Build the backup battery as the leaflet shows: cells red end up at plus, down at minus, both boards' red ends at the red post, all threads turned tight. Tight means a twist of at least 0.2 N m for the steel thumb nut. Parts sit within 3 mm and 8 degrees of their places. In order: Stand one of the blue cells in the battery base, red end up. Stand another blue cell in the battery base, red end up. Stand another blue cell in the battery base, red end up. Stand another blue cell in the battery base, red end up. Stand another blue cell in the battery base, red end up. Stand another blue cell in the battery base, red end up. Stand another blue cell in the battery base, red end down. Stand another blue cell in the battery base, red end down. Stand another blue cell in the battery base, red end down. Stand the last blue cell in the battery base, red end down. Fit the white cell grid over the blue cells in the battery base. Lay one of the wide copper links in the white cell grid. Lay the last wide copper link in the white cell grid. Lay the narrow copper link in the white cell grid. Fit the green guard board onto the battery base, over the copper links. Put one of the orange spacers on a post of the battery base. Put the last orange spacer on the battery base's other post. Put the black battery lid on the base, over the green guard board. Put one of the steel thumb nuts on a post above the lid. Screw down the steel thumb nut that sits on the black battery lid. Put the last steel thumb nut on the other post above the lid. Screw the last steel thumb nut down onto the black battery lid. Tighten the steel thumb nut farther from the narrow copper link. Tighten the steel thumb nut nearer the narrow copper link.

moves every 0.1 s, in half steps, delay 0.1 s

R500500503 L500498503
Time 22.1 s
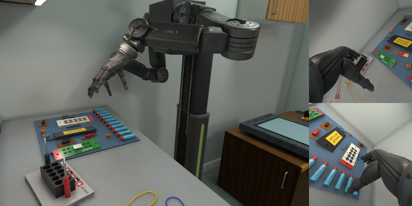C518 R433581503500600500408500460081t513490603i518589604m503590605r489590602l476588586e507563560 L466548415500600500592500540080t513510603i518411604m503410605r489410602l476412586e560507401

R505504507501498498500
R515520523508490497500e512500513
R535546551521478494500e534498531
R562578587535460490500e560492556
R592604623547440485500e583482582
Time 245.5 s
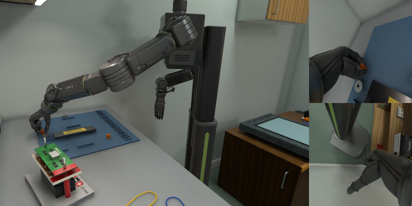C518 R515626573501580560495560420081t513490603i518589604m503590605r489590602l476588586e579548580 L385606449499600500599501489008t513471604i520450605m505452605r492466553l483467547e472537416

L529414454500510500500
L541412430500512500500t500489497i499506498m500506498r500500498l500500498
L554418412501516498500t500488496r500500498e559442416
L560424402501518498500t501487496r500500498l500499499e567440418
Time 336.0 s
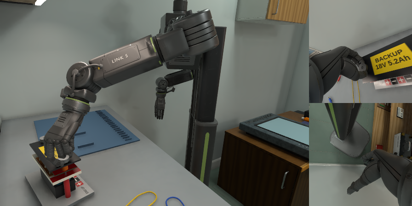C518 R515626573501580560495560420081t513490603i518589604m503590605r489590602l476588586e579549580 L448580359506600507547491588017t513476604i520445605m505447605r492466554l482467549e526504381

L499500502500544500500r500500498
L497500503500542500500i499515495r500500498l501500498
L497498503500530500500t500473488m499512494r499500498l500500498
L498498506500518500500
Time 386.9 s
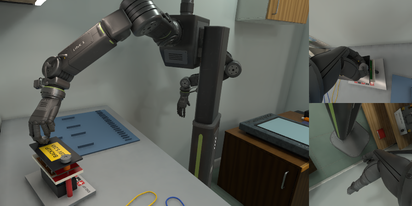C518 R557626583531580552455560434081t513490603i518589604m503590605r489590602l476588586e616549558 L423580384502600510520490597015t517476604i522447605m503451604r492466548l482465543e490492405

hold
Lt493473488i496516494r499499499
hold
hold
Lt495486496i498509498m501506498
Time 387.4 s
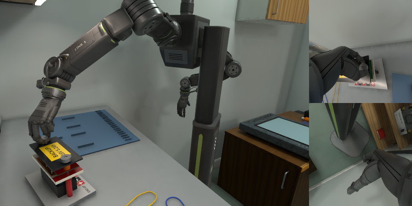C518 R557626583531580552455560434081t513490603i518589604m503590605r489590602l476588586e616549558 L423580384503600509526490596015t517476604i521447606m503450605r491464547l482465543e491492405

Lt501500500i501500500m500501500r501501500
Lt500501500i500499500m500499500
Lt499502500i500499500m500498500
Lt499502500i500498500
Lt499502500i500497500m500497500
Lt498507500i500490500m501489500r499500503l500501501
Lt497507500i500488499m502485499r500501503l500501504
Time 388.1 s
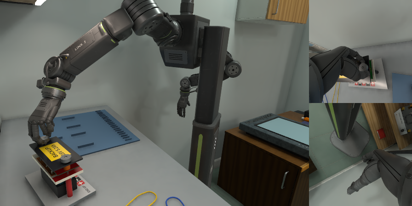C518 R557626583531580552455560434081t513490603i518589604m503590605r489590602l476588586e616549558 L423580384503600509527490596020t517479604i521445605m502448605r492465547l482465543e491492405

Lt496505500i499487499m502487499r500501506
L502500501i499490499m502495500l500501503
Li498493500m501500501l501501503
Lt499500500i499496501m501502501r500500502
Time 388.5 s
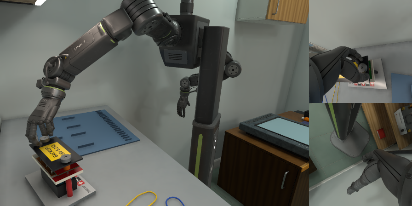C518 R557626584531580552455560434081t513490603i518589604m503590605r489590602l476588586e616549558 L423580384503600509527490596040t514486604i520432604m505434604r492467553l482467547e491492405

Li499499501
Li500501501r500500501l500500501
Li500502500r500500501l500500501
Li500504500
L500502503497496500500i500505500l500500501
L500500503493490502500
L500498506487486502500i500505500
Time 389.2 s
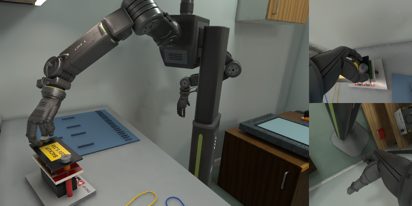C518 R557626583531580552455560434081t513490603i518589604m503590605r489590602l476588586e616549558 L423580384502600509526491596039t513486604i519432605m505436605r492467555l482468549e491491405

L500496506485482503500i500504500
L499496504485484503500i500502500
Li501500500
L500498503
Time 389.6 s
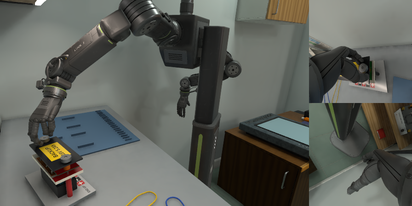C518 R557626583531580552455560434081t513490603i518589604m503590605r489590602l476588586e616549558 L423579384500600502518498598036t513486604i519437605m505436605r492467555l482468550e490492405

hold
Li500499500
hold
L502500501503500500500t500498500i500503500m500503500
L502502501513500498500t500495500i500505500m500505500
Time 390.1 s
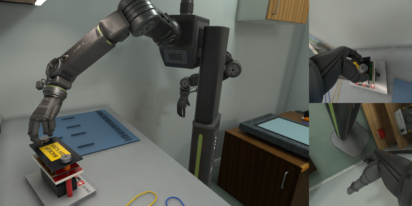C518 R557626583531580552455560434081t513490603i518589604m503590605r489590602l476588586e616549558 L423579384500600500516500599037t513486604i520436605m505436605r492467555l482468550e489492405

L501504498521500497500m500505500
L501504498518500497500t500496500i500505500m500505500
L500502500513500498500t500496500i500504500m500505500
Li500504500m500505500
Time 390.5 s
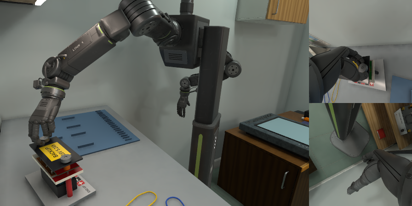C518 R557626583531580552455560434081t513490603i518589604m503590605r489590602l476588586e616549558 L423580384501600508516492598027t513481604i520441605m505441605r492467555l482468550e490492405

Lt500496500i499505500m500505500
L500502503500500500500t499499500i500505500m500505500
Lt500501500i500505500m499500500
Lt500498500i500501500m500501500
L500502506500498500500t501486497i499504499m500506498r500499499l500500499
L500502506500486500500t502475492i498509497m500511495r500500498l500500498
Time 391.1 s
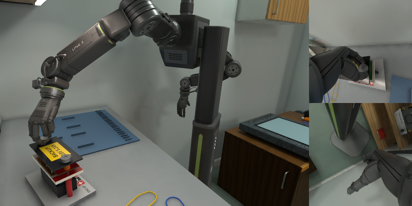C518 R557626583531580552455560434081t513490603i518589604m503590605r489590602l476588586e616549558 L423580384501599510516490598022t513480605i520446606m505446606r492467555l482468550e490492405

L500502506500474500500t503470488i498514495m499515493r500500497
L500502503500462500500l501500498
L500502503501458498500t503472488i498515495m499516493r500500498l501499498
L500502503501456498500r500500498
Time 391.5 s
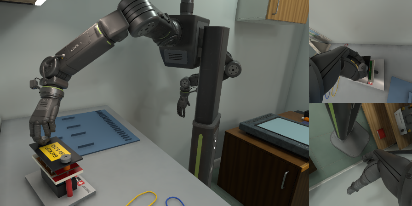C518 R557626583531580552455560434081t513490603i518589604m503590605r489590602l476588586e616549558 L423580384500599510505490599017t512476604i521447605m505447605r492466553l482467548e489493405

L500500503500458500500t505472488r500500498l500500498
L502500504500470500500
L502500504500482500500t508472488i496513495r499500498l500500498
hold
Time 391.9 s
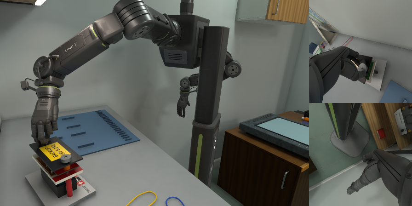C518 R557626583531580552455560434081t513490603i518589604m503590605r489590602l476588586e616549558 L423580384498599510483490598016t509476604i522448605m505447605r492467551l483467546e485495406

hold
Lt510472488r500499498l500499499
hold
L503500503500508500500t511472488i496514495l500499499
L503500503500524500500
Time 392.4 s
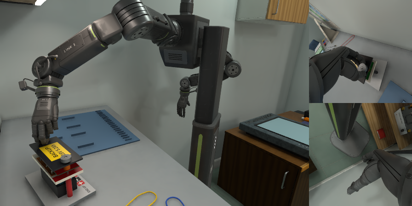C518 R557626583531580552455560434081t513490603i518589604m503590605r489590602l476588586e616549558 L423580384498599510480490597016t509476604i522448605m505447605r492466548l482466544e485495406

L500500503500538500500
L500500503500548500500t511472488i496515494r500499499l500499499
L500500503500550500500
L500500503500552500500e526490494
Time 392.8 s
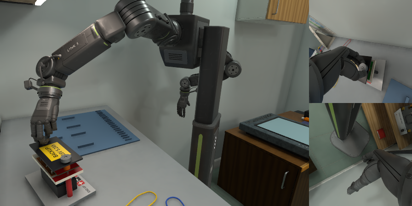C518 R557626584531580552455560434081t513490603i518589604m503590605r489590602l476588586e616549558 L423580384499599510497490599016t512476604i521447605m505447605r492465548l482465543e487494406

L499500504500544500500
L497500503
Lt503471487m500512494r500499500
hold
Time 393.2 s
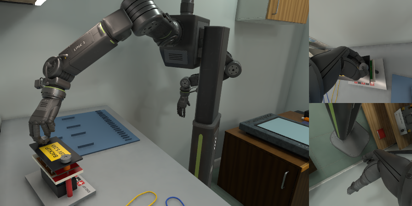C518 R557626583531580552455560434081t513490603i518589604m503590605r489590602l476588586e616549558 L424580384502599510521490597016t518476604i520446605m505449605r492465547l482465542e491492405

Lt501471488m500511495
hold
L496500505501502498500t500471488
L496500505501514498500
L496500505500526500500
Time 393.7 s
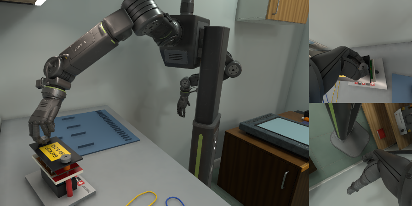C518 R557626583531580552455560434081t513490603i518589604m503590605r489590602l476588586e616549558 L424580384502599510523490597016t518476604i520446605m504449605r492464547l482465542e491492405

L496500505500536500500t499471488
L496500505500542500500
L496500505500544500500t496472488
L496500505500542500500
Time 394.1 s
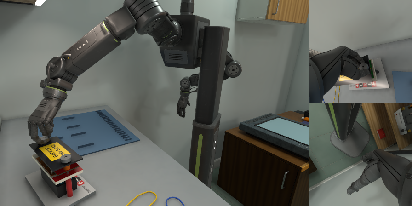C518 R557626583531580552455560434081t513490603i518589604m503590605r489590602l476588586e616549558 L424580384504599509536490593016t519476604i520446605m504449605r492464547l482465542e493491405

L498500506500532500500
Lt493472488
hold
Lt491472488
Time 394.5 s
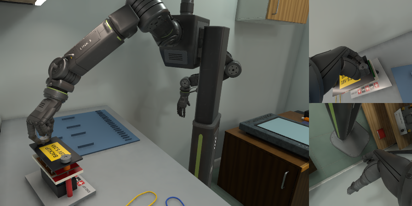C518 R557626583531580552455560434081t513490603i518589604m503590605r489590602l476588586e616549558 L423580384506600508554490583015t520476604i519446605m504450605r492464547l482465542e495489404

hold
Lt490472488
L498500506500508500500
L498500506500520500500t488472488
L499500504500524500500
L499500504t487472487i498516494
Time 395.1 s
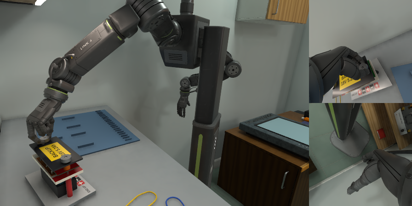C518 R557626583531580552455560434081t513490603i518589604m503590605r489590602l476588586e616549558 L423580384506600508559490580015t520476604i519446605m504449605r492464547l482465542e495489404

hold
Lt486472487
hold
hold
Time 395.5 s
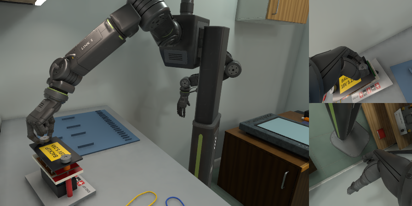C518 R557626583531580552455560434081t513490603i518589604m503590605r489590602l476588586e616549558 L423580384506600507564490576016t519476604i519446605m504449605r492464547l482465542e496488404

L498500506501502498500t502483494i499513496m500507497
L499498510501502498500t507509505i500502500m500500499
Lt505520508i500496501m499496501
Lt505521508i500495501m500496501
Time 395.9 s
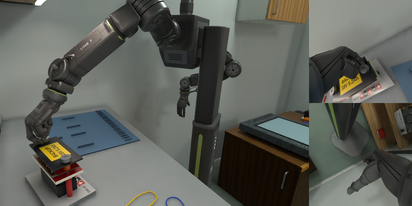C518 R557626583531580552455560434081t513490603i518589604m503590605r489590602l476588586e616549558 L423580383507599507565490576000t502456596i519449605m505452604r492464547l482465542e496488404

L501500511t505522507i500495500m500496501
Lt505521507i500496500m500497501
Lt507520505i500494500m500492500r500501501l500501501
Lt509521503i500490500m500488500l501502502
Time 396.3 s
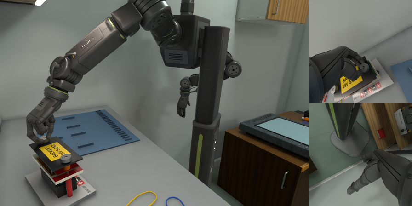C518 R557626584531580552455560434081t513490603i518589604m503590605r489590602l476588586e616549558 L424579384507599508565490575014t504471601i519442606m504446605r492464547l482465542e496488405

Lt507512501i501492500m501487499r500502505l500502504
Lt503504500i501491500m501493500r500501504
Lt501498500i501493500m501497500l500499504
Lt500497500i501495500m500501500r500500502l501500504
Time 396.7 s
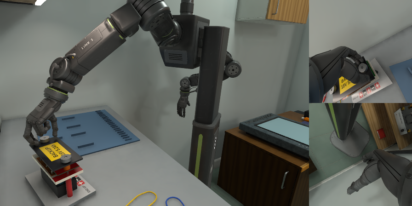C518 R557626584531580552455560434081t513490603i518589604m503590605r489590602l476588586e616549558 L423580384507599508565490575041t513489604i519436605m505434605r492466551l482467546e495488405

Li501496500m500502500
Lr500500502
Lt500499500
Lr500500502
L500498503
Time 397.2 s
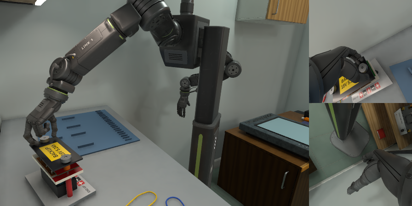C518 R557626583531580552455560434081t513490603i518589604m503590605r489590602l476588586e616549558 L423580384507599508565490575038t513486604i520434605m505436605r492466554l482467550e495488404

L500484503
L500468500i501498501
L500454500i500502500
L502452501i500505500
L500464503
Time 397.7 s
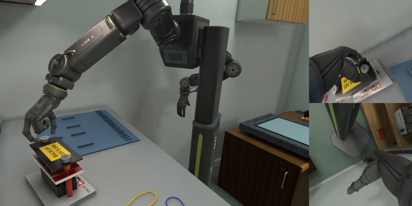C518 R557626583531580552455560434081t513490603i518589604m503590605r489590602l476588586e616549558 L423577384507599508565490575040t513486604i521431605m505436605r492466555l482467550e497487405

hold
L500492503
hold
hold
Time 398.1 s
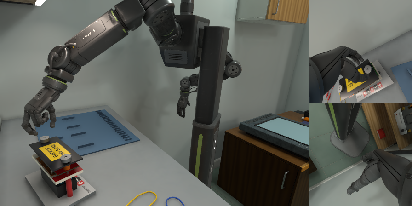C518 R557626583531580552455560434081t513490603i518589604m503590605r489590602l476588586e616549558 L423572384507599508565490575037t513486604i520436605m505436605r492466555l482467550e499485405

hold
Le510516495
Le522534490
Le530554486
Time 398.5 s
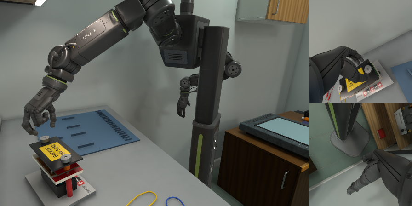C518 R557626583531580552455560434081t513490603i518589604m503590605r489590602l476588586e616549558 L423572384507599508565490575037t513486604i520436605m505436605r492466555l482467550e499485405

Le532558488
Li499500500e528564489
Le531568492
Le526572494
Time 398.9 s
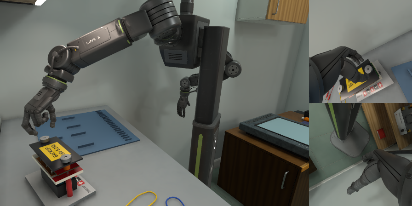C518 R557626583531580552455560434081t513490603i518589604m503590605r489590602l476588586e616549558 L423572384507599508565490575037t513486604i520436605m505436605r492466555l482467550e504494403

Le527576499
Le520578501
Le522580505
Le510568506
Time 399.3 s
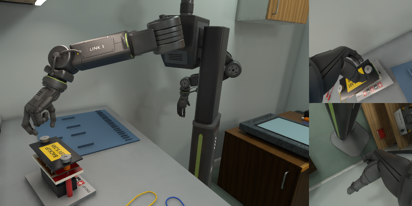C518 R557626583531580552455560434081t513490603i518589604m503590605r489590602l476588586e616549558 L423572384507599508565490575037t513485604i520436605m505436605r492466555l482467550e509506402

hold
hold
hold
hold
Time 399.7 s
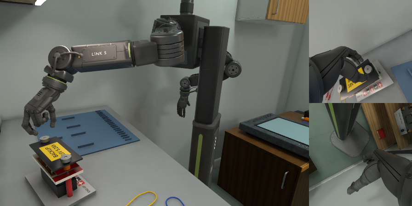C518 R557626583531580552455560434081t513490603i518589604m503590605r489590602l476588586e616549558 L423572384507599508565489575037t513485604i520436605m505436605r492466555l482467550e510514403

L503498500
L515498489499492502500
L529500475497484503500
L550500454495472503500e537506503
L569500438493464505500e550514506
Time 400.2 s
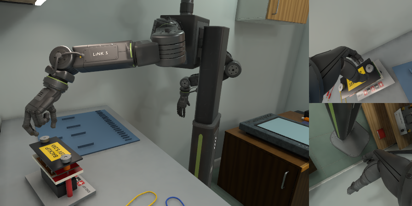C518 R557626583531580552455560434081t513490603i518589604m503590605r489590602l476588586e616549558 L424572383507599508564490576037t513485604i520436605m505436605r492466555l482467550e512514403

L581502427490456505500
L585504423490454505500
L583512424492454503500
L580520429490456502500e536488504
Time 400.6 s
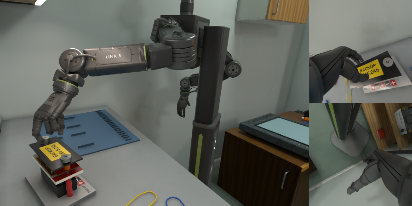C518 R557626583531580552455560434081t513490603i518589604m503590605r489590602l476588586e616549558 L436572371502600505545495589037t513485604i520436605m505436605r492466555l482467550e520516404

L562534446493466502500e520488501
L541542464494478500500
L520534483497488500500
L508520494
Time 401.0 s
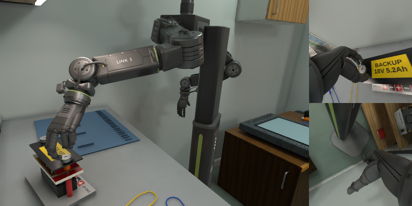C518 R557626583531580552455560434081t513490603i518589604m503590605r489590602l476588586e616549558 L447577361500600501525499597037t513485604i520436605m505436605r492466555l482467550e524515404

hold
hold
hold
L499498504498520499500
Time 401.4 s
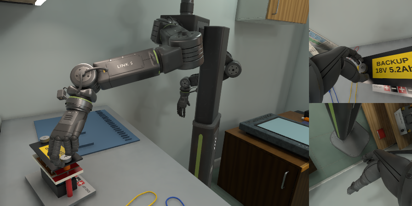C518 R557626583531580552455560434081t513490603i518589604m503590605r489590602l476588586e616549558 L449580360500600500523500597037t513485604i520436605m505436605r492466555l482467550e524515405

L497498503498536499500
L500496503497536500500
L500496503499522502500
hold
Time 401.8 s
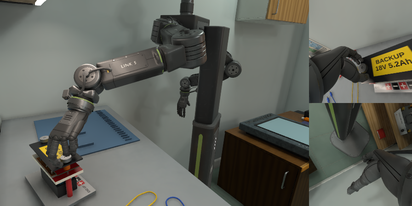C518 R557626583531580552455560434081t513490603i518589604m503590605r489590602l476588586e616549558 L448579360500600500538500593037t513485604i520436605m505436605r492466555l482467550e526514405

hold
hold
L500502500511500493500t500497500i500502500m500502500
L498504499519500490500t500495500i500505500m500504500
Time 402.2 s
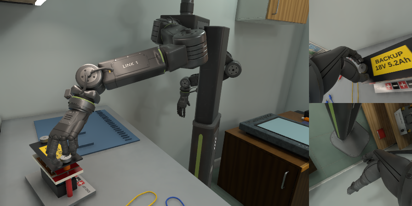C518 R557626583531580552455560434081t513490603i518589604m503590605r489590602l476588586e616549558 L448579360500600500540500592037t513485604i520436605m505436605r492466555l482467550e527514405

L498502499521500491500m500504500
L497500500512500495500t500496500i500505500m500504500
Lt500496500m500504500
Lt500496500i500505500m500504500
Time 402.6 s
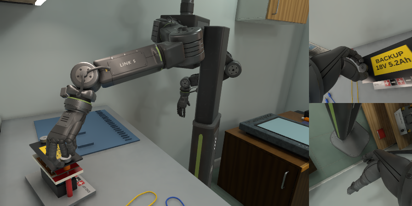C518 R557626583531580552455560434081t513490603i518589604m503590605r489590602l476588586e616549558 L449579360504600509539490591028t513480605i520439605m505441605r492466555l482467550e524512404

L499502504t500496500i500505500m500504500
Lt500501500i500505500m500504500
Li500505500m500504501
L499502504500502500500i500506500m500499500
L499502504500514500500i500506500
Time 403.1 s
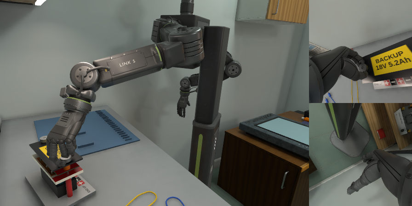C518 R557626583531580552455560434081t513490603i518589604m503590605r489590602l476588586e616549558 L448579360504599509540490591022t513479605i520443606m505445605r492466555l482467550e524512404

L499502504500528500500t500494499i500503499m500503499
L498502506501538498500t501483495i499508497m500510497r500500499l500500499
L498502506501542498500t502473491i498513495m499514495r500500497l500500498
L499502504500544500500t502471489i498515495m499514494
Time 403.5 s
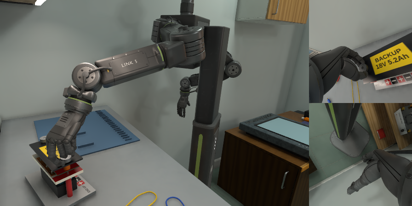C518 R557626583531580552455560434081t513490603i518589604m503590605r489590602l476588586e616549558 L448579360505599509550490586019t513478604i520446605m505446605r492466555l482467550e525512404

L499500504500542500500t502472489m499515494l500500498
L500500503500530500500i498514495r500500498l501500498
Lt500473489r500500498
Lt498473489r500500498l500500498
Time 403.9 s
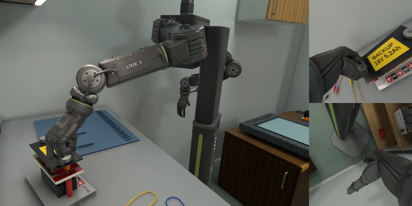C518 R557626583531580552455560434081t513490603i518589604m503590605r489590602l476588586e616549558 L448580360507599508567490573016t516476604i520447605m503448605r492466552l482467547e526511404

hold
Lr499500498l500500498
hold
L499500504500508500500t496473489r500499498l500499498
L499502504500520500500
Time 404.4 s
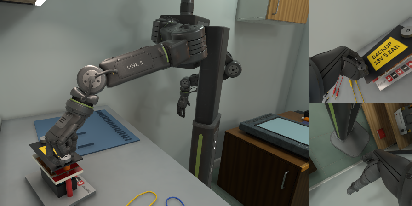C518 R557626583531580552455560434081t513490603i518589604m503590605r489590602l476588586e616549558 L448580360507599507569490571016t516476604i519447605m503448605r492466549l482467544e526511404

L499502504500524500500
L500502503500520500500
Lt495473489r499499499l500499499
hold
